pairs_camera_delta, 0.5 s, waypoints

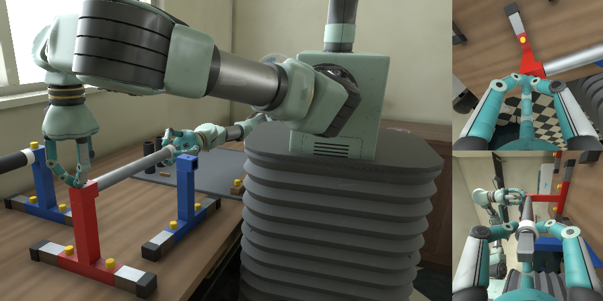R -158 5 942, -39 22 -89, 41 91 4, 31, tips 0 -24 144, 20 12 144, -20 11 144. L -286 56 648, -3 95 32, 23 -31 92, 0, tips 0 5 145, 6 -3 145, -3 -4 145. Base. Camera 1280, 2 -95 -32

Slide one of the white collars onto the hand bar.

R: position x=+0 y=+0 z=+0 rotation rx=+0.0 ry=+0.0 rz=-0.1 grip=+3 thumb thumb_x=+0 thumb_y=-2 thumb_z=+0 index index_x=+2 index_y=+1 index_z=+0 middle middle_x=-2 middle_y=+2 middle_z=+0 | L: position x=+0 y=+9 z=+1 rotation rx=-0.2 ry=+0.1 rz=-0.3 grip=+49 thumb thumb_x=+0 thumb_y=-30 thumb_z=-23 index index_x=-36 index_y=+20 index_z=-36 middle middle_x=+36 middle_y=+23 middle_z=-38 | base forward=+0 left=+0 turn_left=+0.0
